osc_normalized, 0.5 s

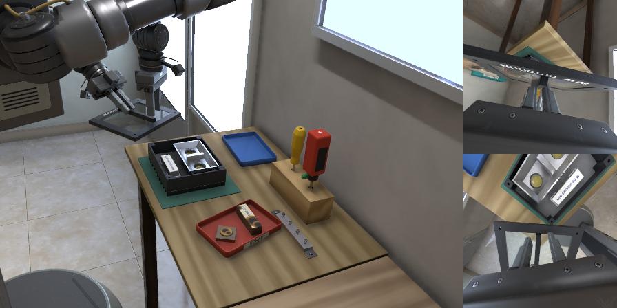R 415 -107 149, 1 -1 -100, -84 -54 0, 32. L 390 -8 121, 21 -79 -58, 96 27 -1, 11. Base. Camera -219 -1026 658, 63 59 -50, 71 -70 6

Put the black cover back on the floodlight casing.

[-0.083, 0.362, 0.005, 0.003, -0.005, -0.410, 0.42, 0.000, 0.000, 0.000, 0.000, 0.000, 0.000, 1.00, 0.000, 0.000, 0.000]
